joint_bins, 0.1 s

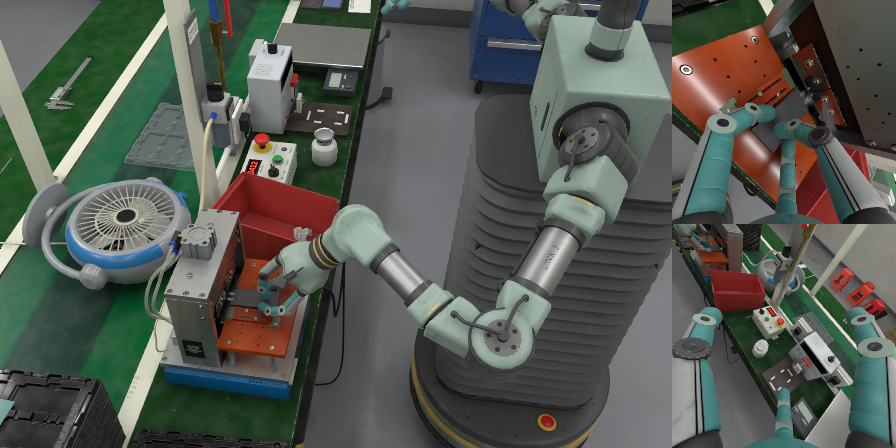R joints 45 71 0 126 -108 89 -102, 446 -296 407, 67 57 -48, 60 -79 -9, 142, tips 0 -82 147, 71 41 147, -71 41 147. L joints 47 62 -44 112 -162 85 17, 585 388 146, 68 6 -73, 73 -2 68, 21, tips 0 -5 140, 23 -6 146, -25 -7 145. Torso joints 308. Camera 363 1104 1061, 9 -70 -71, -99 -14 1

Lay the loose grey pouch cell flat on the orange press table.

128 128 128 128 128 128 128 255 128 128 128 128 128 128 128 128 128 129 128 128 127 128 128 127 10 128 128 128 128 128 128 128 128 128 128
